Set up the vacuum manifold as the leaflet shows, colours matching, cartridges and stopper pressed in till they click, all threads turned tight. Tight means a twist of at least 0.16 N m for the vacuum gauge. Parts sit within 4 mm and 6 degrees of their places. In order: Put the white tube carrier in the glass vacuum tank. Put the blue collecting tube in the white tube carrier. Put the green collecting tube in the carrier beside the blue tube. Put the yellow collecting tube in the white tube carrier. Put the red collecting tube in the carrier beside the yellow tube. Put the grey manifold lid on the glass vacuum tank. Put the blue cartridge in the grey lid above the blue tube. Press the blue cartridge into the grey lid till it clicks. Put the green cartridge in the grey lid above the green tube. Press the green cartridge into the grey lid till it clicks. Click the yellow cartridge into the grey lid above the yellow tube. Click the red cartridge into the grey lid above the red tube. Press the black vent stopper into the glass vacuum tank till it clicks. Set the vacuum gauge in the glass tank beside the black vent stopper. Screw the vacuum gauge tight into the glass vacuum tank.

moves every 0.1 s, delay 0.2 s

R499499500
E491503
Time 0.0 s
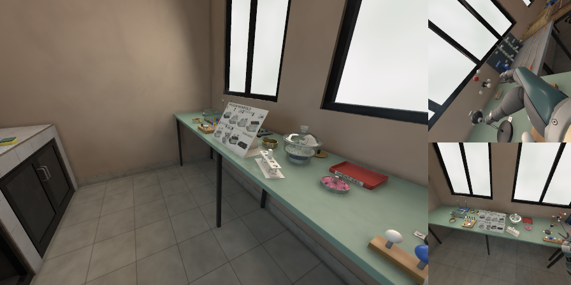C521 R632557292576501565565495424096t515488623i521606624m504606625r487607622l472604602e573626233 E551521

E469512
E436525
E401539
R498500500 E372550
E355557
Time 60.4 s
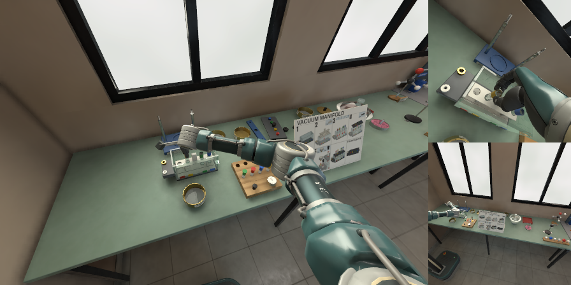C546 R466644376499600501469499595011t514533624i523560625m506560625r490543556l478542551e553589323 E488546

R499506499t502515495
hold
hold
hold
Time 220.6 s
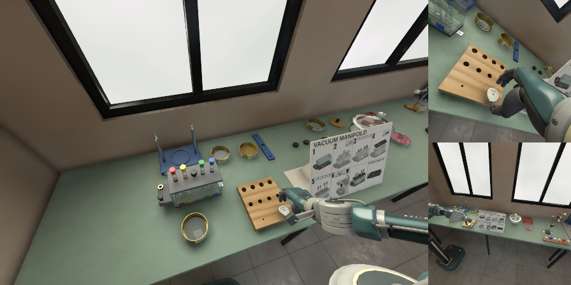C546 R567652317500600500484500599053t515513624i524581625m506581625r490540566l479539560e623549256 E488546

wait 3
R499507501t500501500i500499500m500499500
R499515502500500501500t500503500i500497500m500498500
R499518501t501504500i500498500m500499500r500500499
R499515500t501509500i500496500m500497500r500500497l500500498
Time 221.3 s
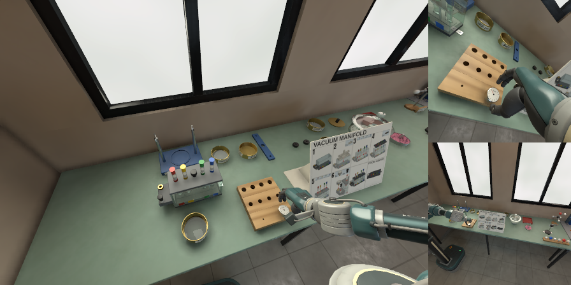C546 R567655318500600500484500599051t515514624i524580625m506580625r490540566l479539560e623551259 E488546

R498509499t500504500i500496500m500496500r500499500l500499500
R499504499t500503500i500495500m500490500r500500501
Rt500503500i500495500m500495500l500500501
Rt500503500i500495500m500495500
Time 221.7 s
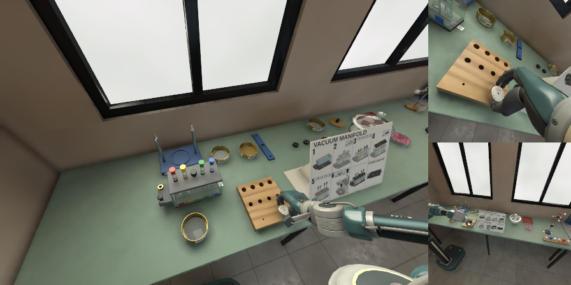C546 R567659318499600500484500599040t515520624i524575625m506575625r490540566l479539559e622553261 E488546

Rt500499500i500496500m500501500
Rt500504499i499498499m500497499r500500499l500500499
Rt501512498i499496499m500494498r500500497l500500497
Rt501515497i499495499m500493498l501500497
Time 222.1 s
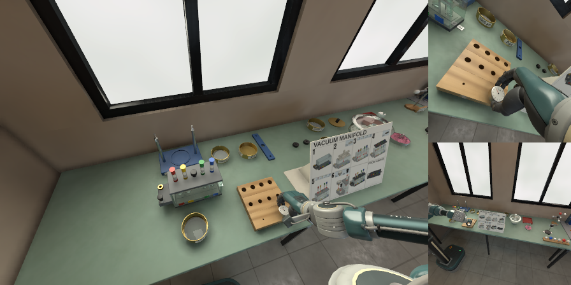C546 R567659318499600500484500599037t515520624i524571625m506572625r490540566l479539560e622553261 E488546

Rr500500497
Rt501514497i499493499m500492498r500500497l501501497
R499497500i499492498
R499486500t500514497r500500497
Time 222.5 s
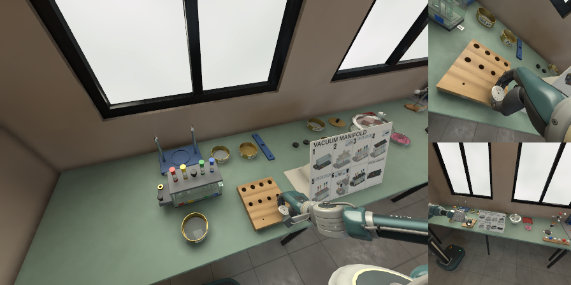C546 R567659318499600500484500599034t516522624i523572625m506571625r490540562l479539556e622553261 E488546

R497473500t500515497m499492498r500500497l500500498
R487462503500498500500l500500498
R475458508500496500500t501516497m500491498r500501497l500500498
R462463513500494500500l500501498
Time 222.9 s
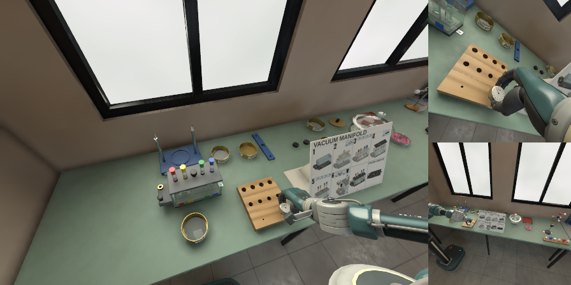C546 R566650319500600500484500599034t515522624i523571625m506571625r491540559l479540553e622549257 E488546

R455470516500493500500
R450475517500493500500r499501499
R449477517500493500500
R448477516500492500500
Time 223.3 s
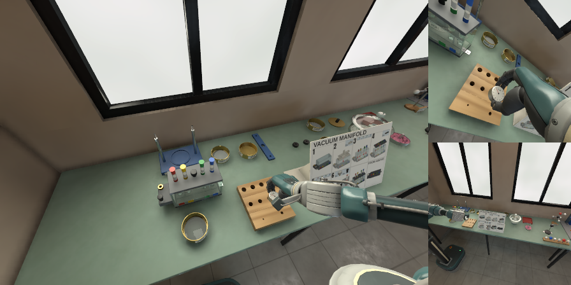C546 R549637325500600500475500597034t515522624i523571625m507571625r490541557l479541551e622554264 E488546

R449477515500492500500r500501499l500501499e485521543
R449476514500492500500
R449476514500492501500
R448477512500492501500
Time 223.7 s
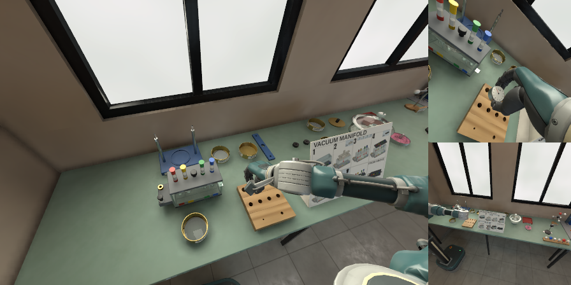C546 R529627331500600500464500593034t515522624i523571625m507571625r490542556l478542551e615563282 E488546

R448476511500493500500
R448476509500493500500
R448476508500492500500
R448476508501492500500
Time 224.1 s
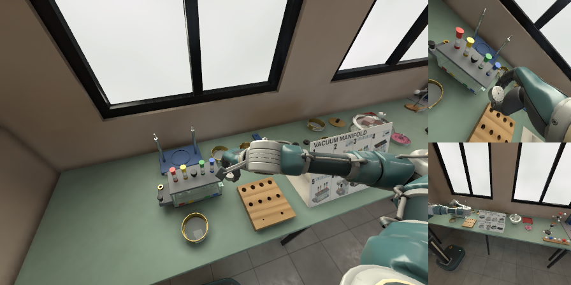C546 R508618336500600499455501589034t515522624i523571625m507571625r490542556l478542550e602569301 E488546

R448476507501492500500e459498536
R447478505500492501500e456494533
R447480504500492501500
R445483504500492500500
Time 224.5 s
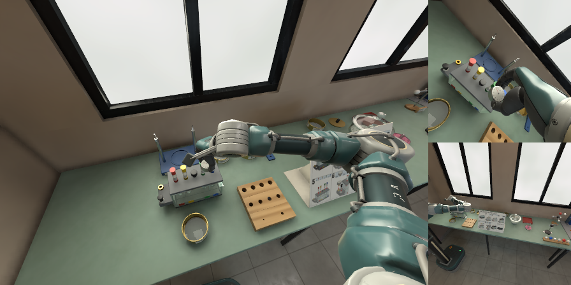C546 R487609339500600499445501583034t515522624i523571625m507571625r490542556l478542550e584569317 E488546

R444487503501492500500
R444497501500492500500
R445506501501492501500e453503513
R449518501500493501500e458509508
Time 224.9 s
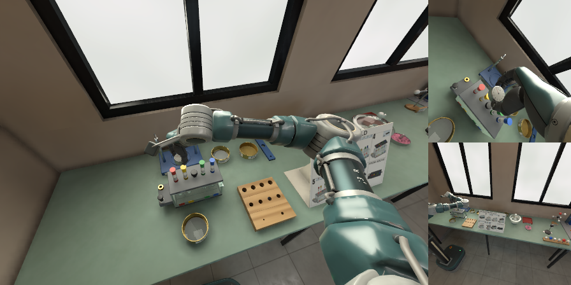C546 R465604340500600499435501576034t515522624i523571625m507571625r490542556l478542550e563568326 E488546

R455529500501494501500e463515504
R466543499500495500500e472521500
R475550499501496500500
R485552499
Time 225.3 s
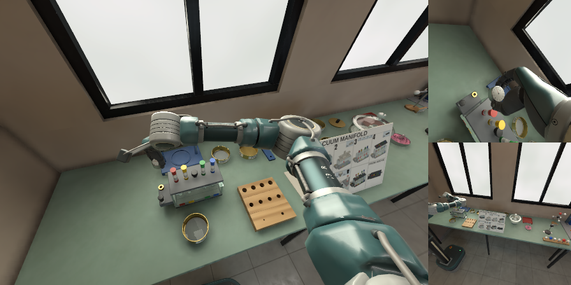C546 R447615341500600499429501570034t515522624i523571625m507571625r490542556l478542550e548573329 E488546

R491551498500499501500
R497543498
R499532498
R499517499
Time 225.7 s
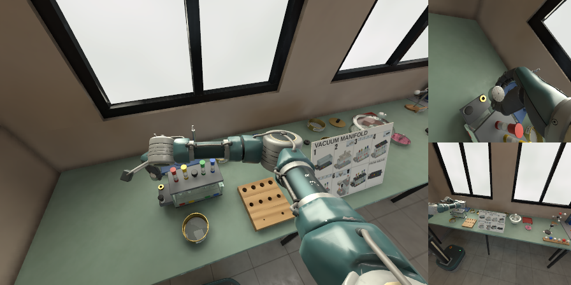C546 R442635341500600499427501568034t515522624i523571625m507571625r490542556l478542550e544584326 E488546

R499506499
R499500499501500500500
hold
hold
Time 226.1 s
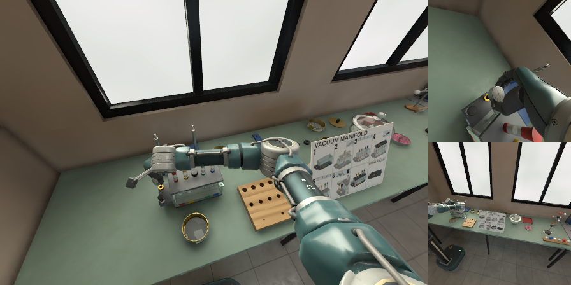C546 R442639341500600499427500568034t515522624i523571625m507571625r490542556l478542550e544586325 E488546

hold
Ri500494499m499491496r500501500
hold
hold
R499507499500500496500
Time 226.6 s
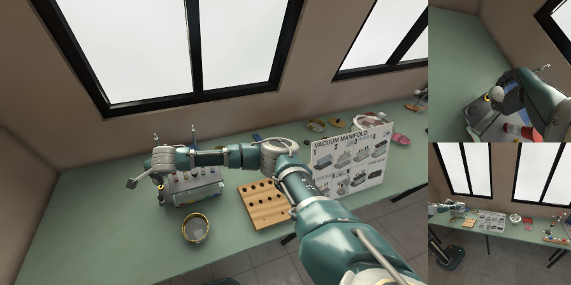C546 R442639341500600500427500568034t515522624i524571625m506570625r490543556l478542550e544586325 E488546

R498514499500500493500e488498501
R498515498
R499511499
R500509499
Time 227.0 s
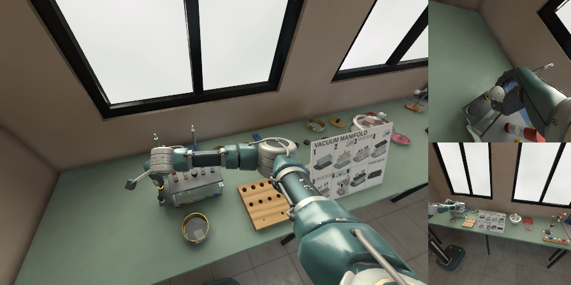C546 R442643341506600499427505568034t515522624i524571625m506570625r490543556l478542550e540586325 E488546

R500507499500502500500
R500505498500514499500
R500505499500527499500
R500505499500538499500
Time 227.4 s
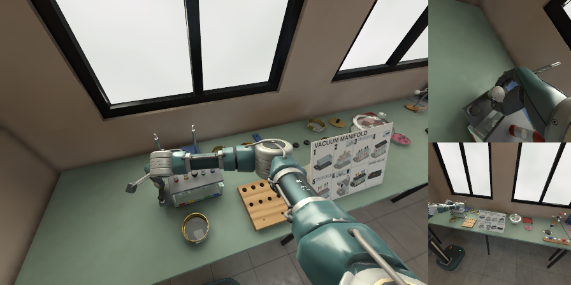C546 R441646341506600499429504570033t515522624i524571625m506570624r490543556l478542550e539588324 E488546

R501505499500543499500e470514491
R501505498500540498500t501517496m500492499e469511491
R501504498500533498500e474509492
R501503498500520499500
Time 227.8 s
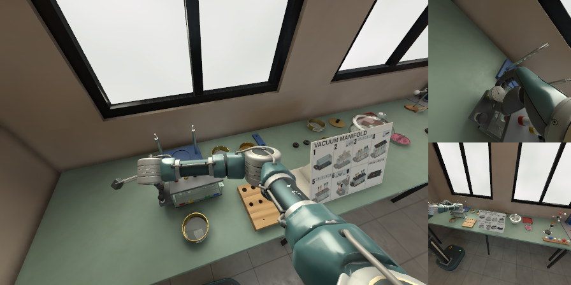C546 R442646341504600497473504596033t515522624i524571625m506570624r490543556l478542550e529593321 E488546

R501501498
R501499498
R500499498
hold
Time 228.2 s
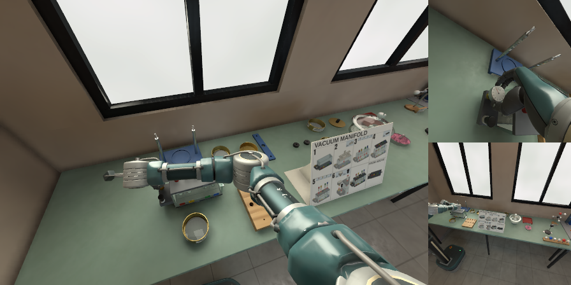C546 R442645341504600496496504600034t515522624i524571625m506571625r490543556l478542550e525594320 E488546

hold
hold
R500499499
hold
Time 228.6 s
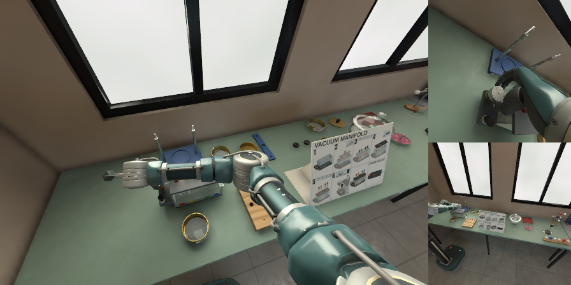C546 R442645341504600496496505600034t515522624i524571625m506571625r490543556l478542550e525594320 E488546

R501499499
hold
R500499499
hold
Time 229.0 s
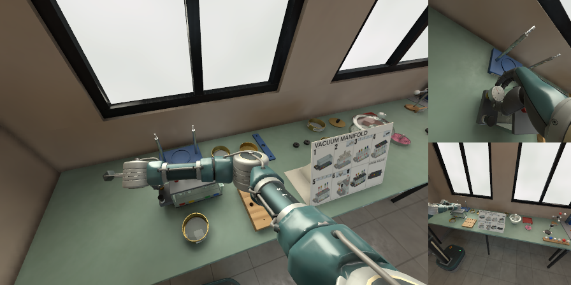C546 R442645341504600496496505600034t515522624i524571625m506571625r490543556l478542550e525594320 E488546

hold
R499493499500498500500
R500488499500495500500
R500489499500490500500
R500494499500485500500
R499497499500482500500
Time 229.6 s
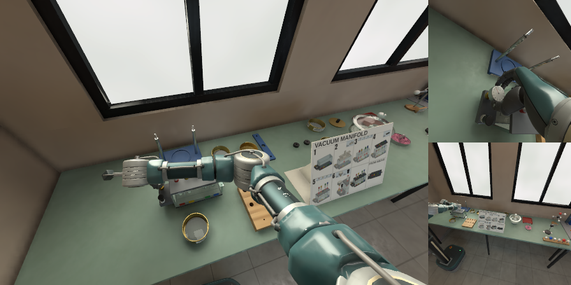C546 R442642341505600496492505600034t515522624i524571625m506571625r490543556l478542550e527593321 E488546

R500498499500482500500e514492505
R499498498500482501500
R499497499500482501500
R499498499500481500500t503516496i499493499m500490497
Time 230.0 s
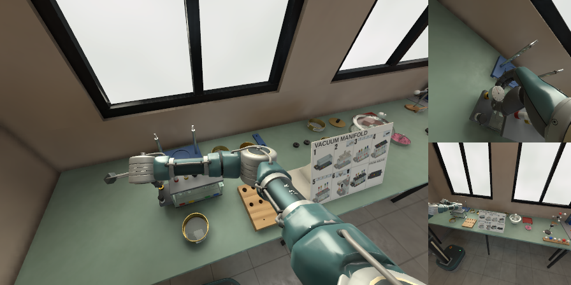C546 R442641341506600497468505595034t515522624i524571625m506571625r490543556l478542550e533590323 E488546

R500497499500482500500
R500497499500482501500
R499497499500482501500
R499498499500484500500e509491504
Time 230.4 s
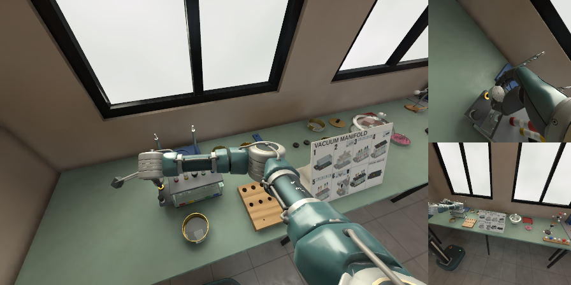C546 R442640341506600498445505583033t517522624i524572625m506571625r490543556l478542550e538588324 E488546

R499498499500486500500t500516496
hold
R500499499500497500500
hold
